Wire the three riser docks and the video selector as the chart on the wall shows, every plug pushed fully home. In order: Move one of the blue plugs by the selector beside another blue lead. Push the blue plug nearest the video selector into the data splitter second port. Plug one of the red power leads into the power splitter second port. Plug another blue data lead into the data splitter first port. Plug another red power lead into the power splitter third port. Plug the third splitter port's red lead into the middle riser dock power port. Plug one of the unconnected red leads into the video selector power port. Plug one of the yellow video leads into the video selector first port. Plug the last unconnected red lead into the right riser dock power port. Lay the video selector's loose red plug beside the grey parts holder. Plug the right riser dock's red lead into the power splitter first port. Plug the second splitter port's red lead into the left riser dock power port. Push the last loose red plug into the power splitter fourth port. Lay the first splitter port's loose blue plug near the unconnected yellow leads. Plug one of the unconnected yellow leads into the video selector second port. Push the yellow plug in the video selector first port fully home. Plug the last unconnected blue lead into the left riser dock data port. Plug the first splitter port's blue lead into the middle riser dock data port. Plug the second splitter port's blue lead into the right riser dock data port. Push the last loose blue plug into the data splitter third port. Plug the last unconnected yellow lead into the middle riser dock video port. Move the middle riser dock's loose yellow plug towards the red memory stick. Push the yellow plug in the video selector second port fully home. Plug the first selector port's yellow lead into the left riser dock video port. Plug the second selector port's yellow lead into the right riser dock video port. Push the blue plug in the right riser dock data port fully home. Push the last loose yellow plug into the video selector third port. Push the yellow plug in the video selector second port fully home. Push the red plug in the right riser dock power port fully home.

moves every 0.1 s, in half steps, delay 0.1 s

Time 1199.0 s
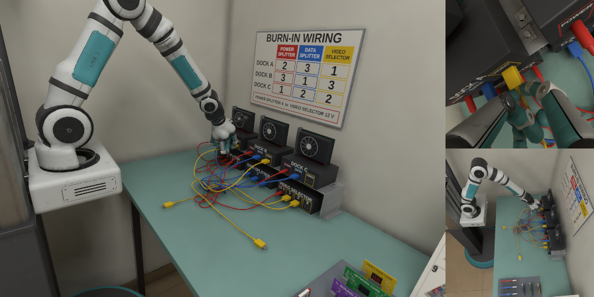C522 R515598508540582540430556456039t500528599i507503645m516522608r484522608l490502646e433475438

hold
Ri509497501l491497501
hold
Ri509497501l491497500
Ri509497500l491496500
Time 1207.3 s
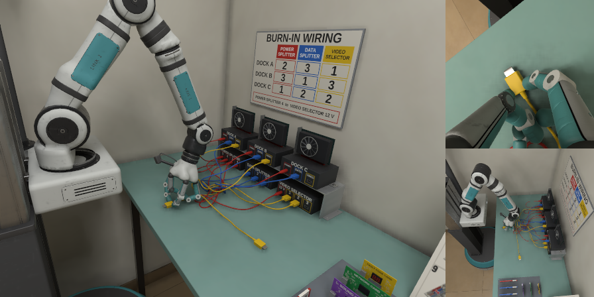C522 R464624436467591474572542555039t500528600i516498644m516522608r484522608l484498645e442477432

R500490498
R500478498
R500464498
R498456498
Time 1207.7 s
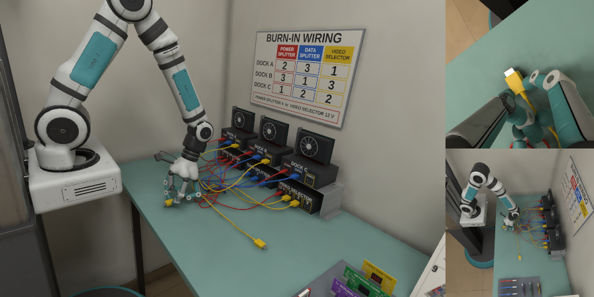C522 R464620436467591474572542555039t500528600i516498644m516522608r484522608l484498645e438475430

R498468498
hold
hold
hold
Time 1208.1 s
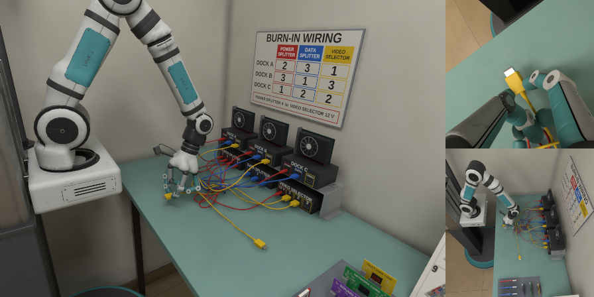C522 R464616436467591474572542555039t500528599i516498644m516522608r484522608l484498645e435473429

hold
R501492486500496500500
R502484472500490500500
R504476456500482500500
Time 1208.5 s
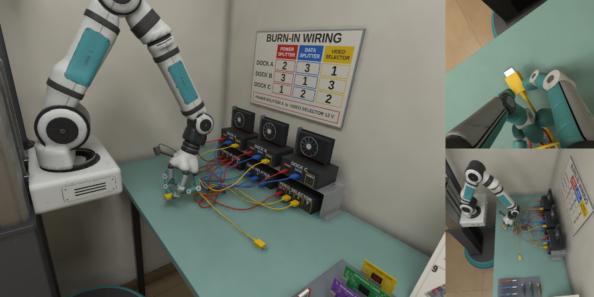C522 R465614433468591473570542558039t500528600i516498644m516522608r484522608l484498645e434472427

R508470445500478500500
R514472443500474500500
R520476444500472500500
R526478446498470500500
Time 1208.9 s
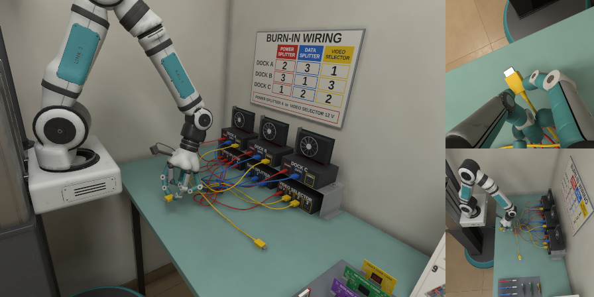C522 R468609421473591468557542570039t500528599i516498644m516522608r484522608l484498645e428469422

R532480447498468500500
R536484451500468498500
R539486455500466498500
R543486456498466500500
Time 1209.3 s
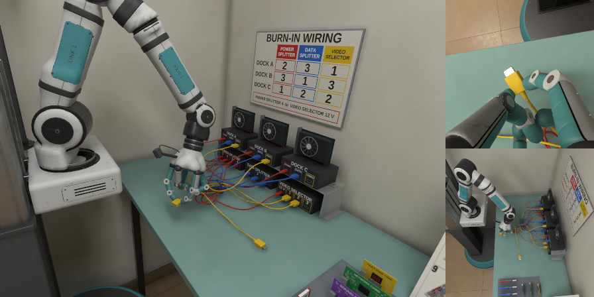C522 R476605410482591462538542582039t500528600i516498644m516522608r484522608l484498645e426468418

R547488460498468500500
R549490464498468498500
R549490466500468498500
R548490470500470500500
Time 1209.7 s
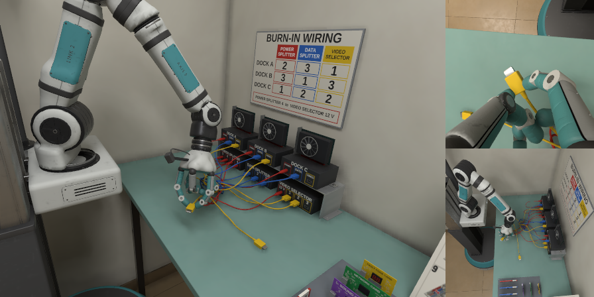C522 R487603402492591459517542589039t500528599i516498644m516522608r484522608l484498645e427469416

R542492475498474500500
R533494481498480498500
R521496486500486498500
R509498491
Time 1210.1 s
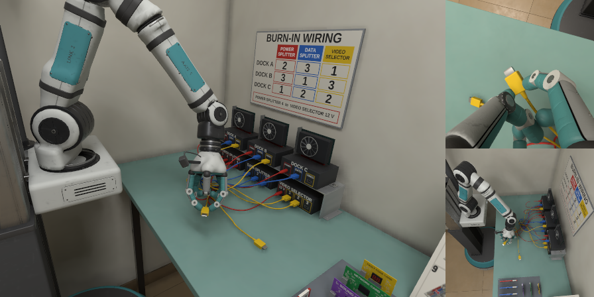C522 R495602398498591458503542591039t500528600i516498644m516522608r484522608l484498645e429469415

hold
hold
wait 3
R498500500
hold
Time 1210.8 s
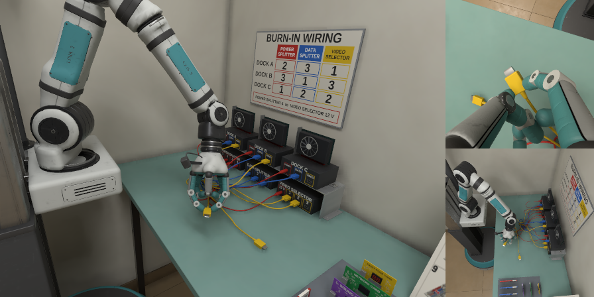C522 R495602397499591458503542591039t500528599i516498644m516522608r484522608l484498645e429469415

hold
hold
hold
hold
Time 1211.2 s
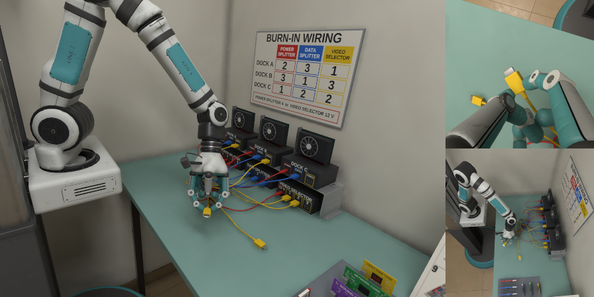C522 R495602397499591458503542591039t500528600i516498644m516522608r484522608l484498645e429469415

hold
hold
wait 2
R516498499498490500500
R536498495494478500500
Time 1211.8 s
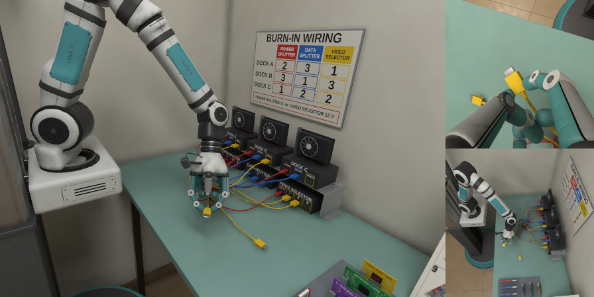C522 R495602397499590457502543590039t500528599i516498644m516522608r484522608l484498645e429469416

R554500494490470499500
R564502493488462497500
R568502495488458497500
R566502497490458495500
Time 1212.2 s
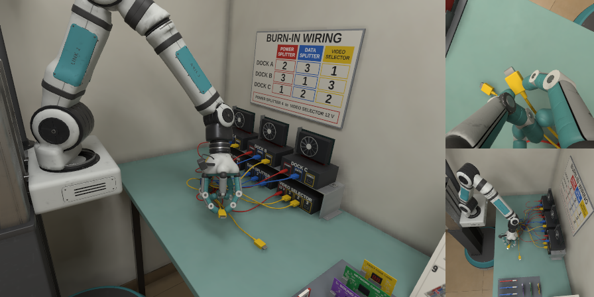C522 R508603396511587452480549585039t500528600i516498644m516522608r484522608l484498645e435472417

R562502501492456495500
R561502505492456495500
R559504509494456494500
R557506512496456494500
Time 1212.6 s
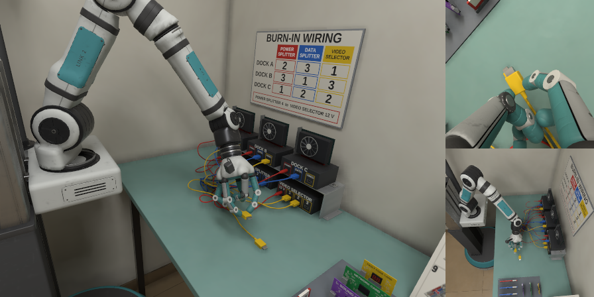C522 R523603397529583453456556570039t500528599i516498644m516522608r484522608l484498645e440474417

R555506512496456494500
R553506514496456494500
R549508516498456496500
R547508516500456498500
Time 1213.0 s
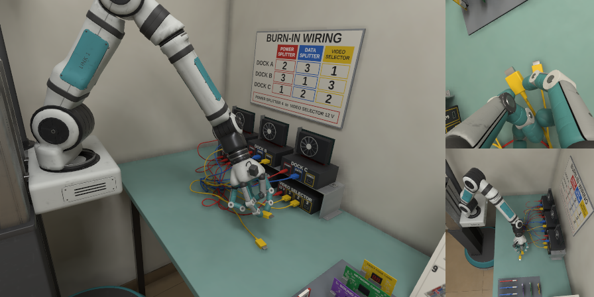C522 R536605400546581463437559550039t500528600i515498644m516522608r484522608l484498645e444476416

R545508514502456498500
R545508516502456496500
R543508517502456498500
R540508519502458502500
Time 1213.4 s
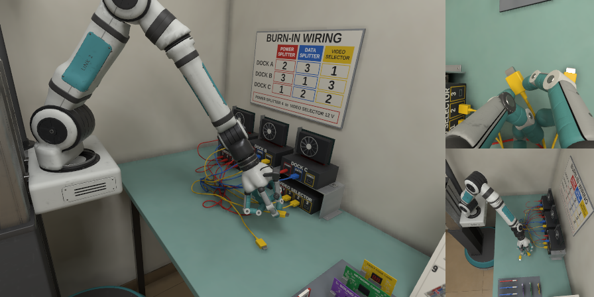C522 R547608405557580480425560527039t500528599i515498644m516522608r484522608l484498645e448479414

R540508519502458504500
R538510519500456504500
R533510517500456504500
R532510520500458502500
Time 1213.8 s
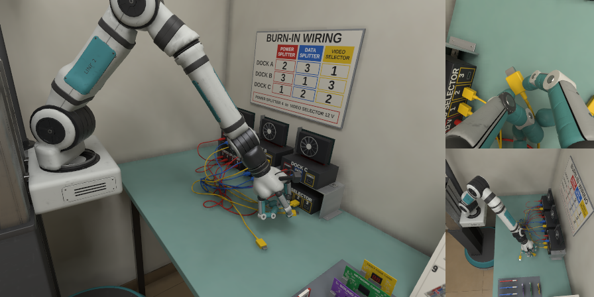C522 R555611410557582499418557501039t500528600i515499644m516522608r484522608l484498645e454483410

R532512522500456502500
R530516522500454502500
R528518524498456504500
R526520528496458506500
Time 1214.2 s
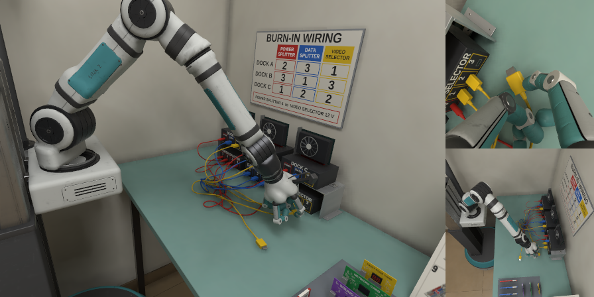C522 R562615415552583518421555473039t500528599i515499644m516522608r484522608l484498645e461489408

R523522534497464508500
R519524539499470508500
R515518535498480506500
R508512525498490504500
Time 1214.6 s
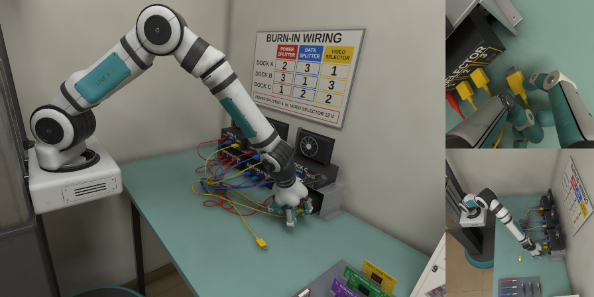C522 R567621423541587528427549452039t500528600i515499644m516522608r484522608l484498645e468496409

R503504514500496500500
hold
hold
hold
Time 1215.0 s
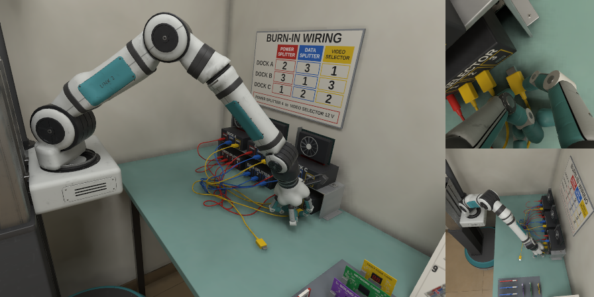C522 R568622426539587529428549450039t500528599i515499644m516522608r484522608l484498645e469497410

hold
hold
R498496500
hold
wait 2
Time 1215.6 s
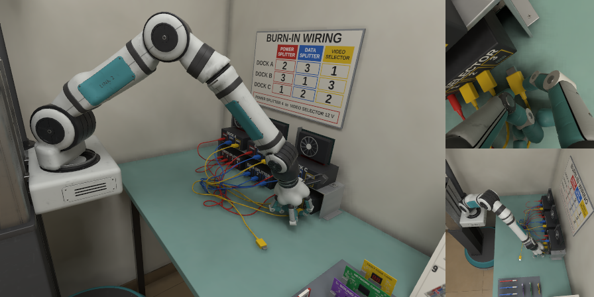C522 R568622426539587529428549450039t500528600i515499644m516522608r484522608l484498645e469497410

R495494492500506500500
R493490483500512498500
R492488475500518498500
R493488468500522498500
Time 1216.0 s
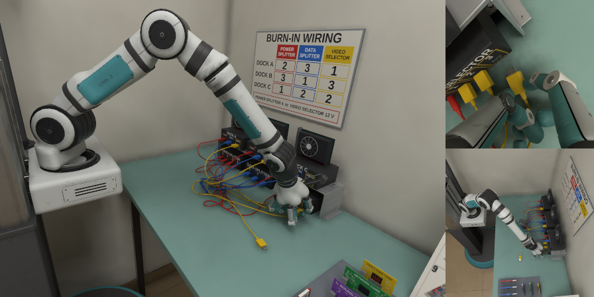C522 R567620422542587525425549456039t500528599i515499644m516522608r484522608l484498645e467495409

R495488464500522498500
R497488462500520498500
R497490462500520500500
R499492462500520500500
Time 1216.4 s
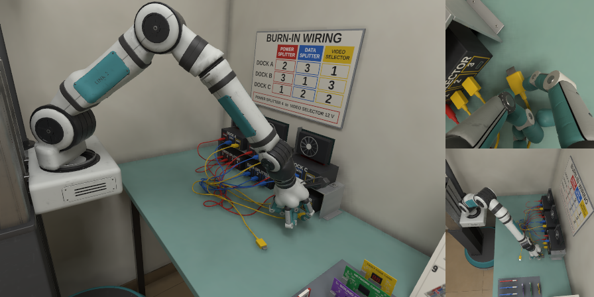C522 R567618414547587518419550469039t500528600i515499644m516522608r484522608l484498645e464493407

R501492462500518500500
R503494462500514500500
R505496461498510500500
R505498463498508500500
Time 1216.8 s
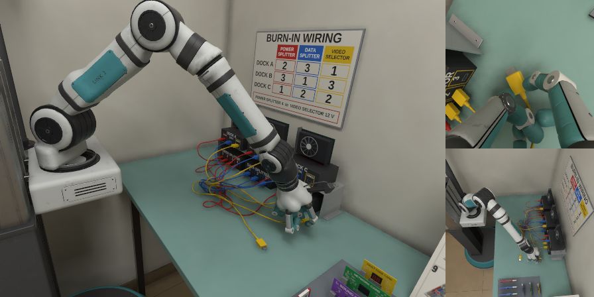C522 R568617406548587513416550478039t500528599i515499644m516522608r484522608l484498645e464492405

R507496465
R506496469500504498500
R504498478
R503498484
